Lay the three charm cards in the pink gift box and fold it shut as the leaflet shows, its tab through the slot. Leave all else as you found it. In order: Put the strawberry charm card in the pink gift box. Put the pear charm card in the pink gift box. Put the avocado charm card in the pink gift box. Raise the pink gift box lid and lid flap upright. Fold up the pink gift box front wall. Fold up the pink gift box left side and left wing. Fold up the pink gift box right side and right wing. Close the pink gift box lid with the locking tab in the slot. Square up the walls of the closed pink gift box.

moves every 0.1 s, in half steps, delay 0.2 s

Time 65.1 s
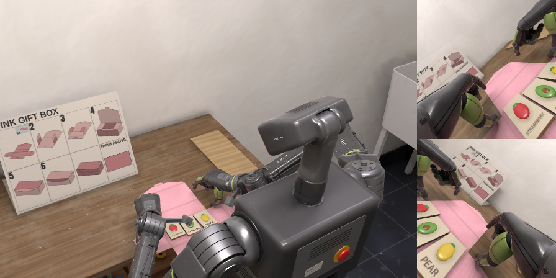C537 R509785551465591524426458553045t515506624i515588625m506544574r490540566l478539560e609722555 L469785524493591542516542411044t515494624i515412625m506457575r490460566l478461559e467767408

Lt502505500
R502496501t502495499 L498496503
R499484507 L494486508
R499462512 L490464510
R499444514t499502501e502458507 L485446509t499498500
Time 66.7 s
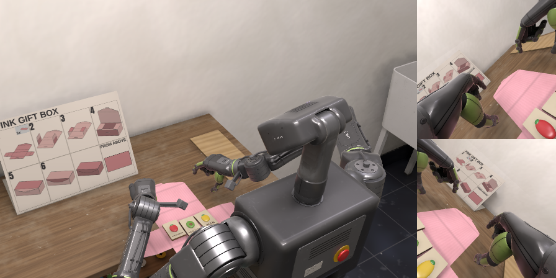C537 R509772554466591525426458553046t515505624i515588625m506544574r490540566l478539560e611712556 L466773527493591542515542411048t515496625i515410626m506457575r490460566l478461559e461762413

hold
hold
hold
Lt500501500
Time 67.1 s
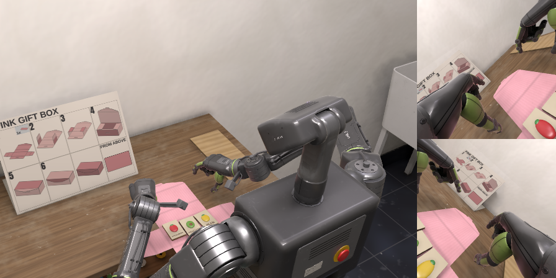C537 R509772554466591525426458553046t515505624i515588625m506544574r490540566l478539560e611712556 L466773527493591542515542411070t515511623i515395624m506457575r490460566l478461559e461762413

hold
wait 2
R502498494500492497500 L494494495493500499500t500495502i500508502
R501498488501482493500 L483490492483502499500t500488501i500517500
R503500480500468487500 L469486491471506498500i500515498
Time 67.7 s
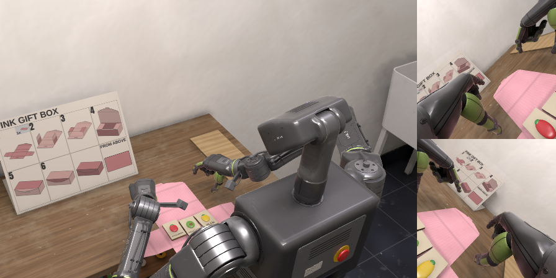C537 R509772554466591525426458553046t515505624i515588625m506544574r490540566l478539560e611712556 L466773527493591542515542411072t515512623i515394624m506457575r490460566l478461559e461762413

R502502471498456480500 L462484493461506495500t500489499i500512491
R503502467498448476500 L473488509461506495500t500490494i501512484
R503502464498444476500e466408499 L489494530468504495500t500488486i501511486
R502502461497444478500e437392489 L510504559478502498500t501489484i501502492
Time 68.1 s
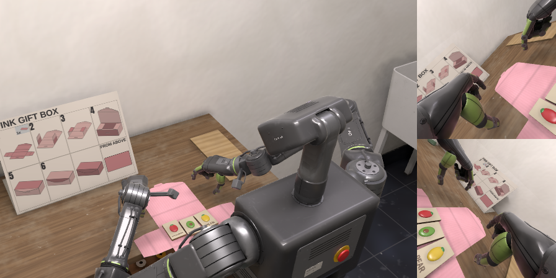C537 R510773550471594517412467534046t515505624i515588625m506544574r490540566l478539560e612706557 L460771525497597522513522403049t515499624i515414621m506457575r490460566l478461559e453754420

R503502464497448478500e426396480 L525512575487502500500t501491490i500498500
R504500475498466483500e438426479 L524510557t500495499i501506499m500500499r500500499
R503496487499482492500 L515502530497500500500t500498498i500503499
R503498487499488494500 L510502516t500496498i501504498
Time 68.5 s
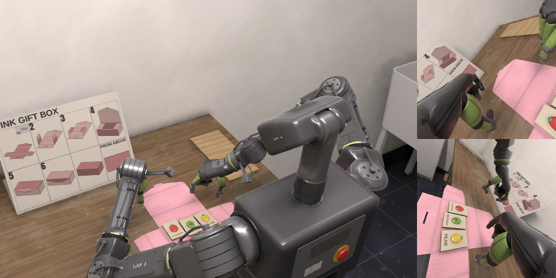C537 R511774542485599507401485495046t515505624i515588625m506544574r490540566l478539560e601685555 L460772536500600504511504401030t516484608i516422608m506457575r490460566l478461559e454751439

R501500488499490494500 L509502515t500489495i501508497m500500497r500500497l501500498
R501500493499490494500 L509502517t500499499i500501500m500499500r500500501l501500500
R499500492500490497500 L506502518500500500500t500504500i499496501m500500501r500500501
R500500490500490497500 L506502518497500500500i499494502m500500502
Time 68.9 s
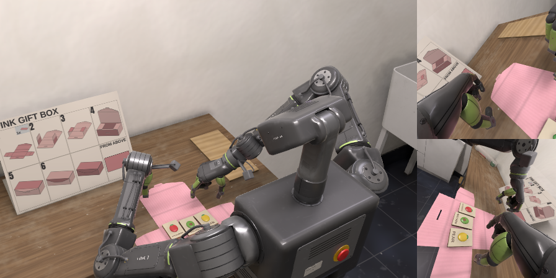C537 R511774540489599505402490484046t515505624i515588625m506544574r490540566l478539560e594677551 L463773541500600502511502401020t516478606i517429606m506457573r490460565l478461559e456750445

R502498491500488497500 L509502517
R502496491498488496500e485494493 L509502517
R503498490499488494500e491502498 L509502517500500500500
R505502484501474486500e486506499 L516506538497500500500
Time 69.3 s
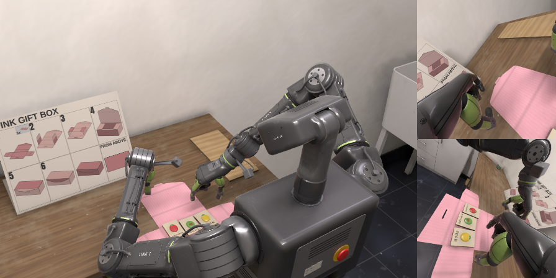C537 R511774539492600504403493476046t515505624i515588625m506544574r490540566l478539560e589674549 L464774545500600501511501401025t516481606i516425608m506457574r490460566l479461559e458750449

R505504474502458478500e476512499 L526512564494500501500
R506506477502460478500e473514499 L525514563494500501500
R504502485500474487500e481508498 L517508544497500500500
R501498488499486494500 L511502519
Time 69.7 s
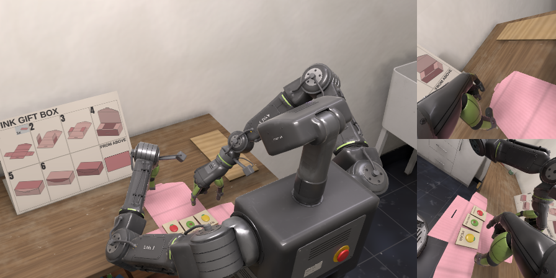C537 R511775535500600504409502458046t515505624i515588625m506544574r490540566l478539560e586675549 L467776554500600498511498401026t516482606i516425608m506457574r490460566l479461559e462748459

hold
hold
L500498497
hold
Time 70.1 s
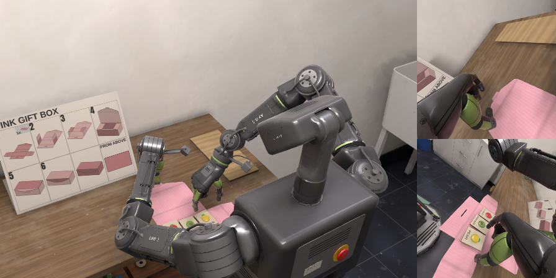C537 R512775533507600504416508447046t515505624i515588625m506544574r490540566l478539560e583676548 L469778561500600497511497401026t516482606i516425608m506457574r490460566l479461559e466746464

R500506500 L499508504498500499500
R500514500 L495518509
R498526499 L492532514496500499500
R498534499500500503500 L490542515494498501500
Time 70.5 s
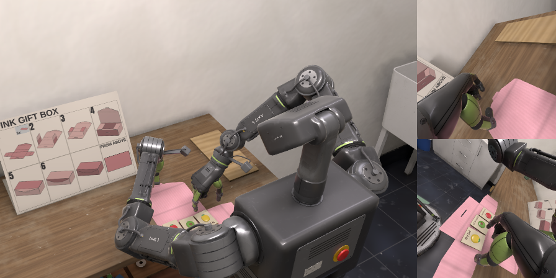C537 R512776533507600504416508447046t515505624i515588625m506544574r490540566l478539560e583676548 L469779561500600496511496401026t516482606i516425608m506457574r490460566l479461559e466746465

R498530499 L495542513497498500500
R498522499 L497536508
R500512497 L499526502500500500500
L500518497
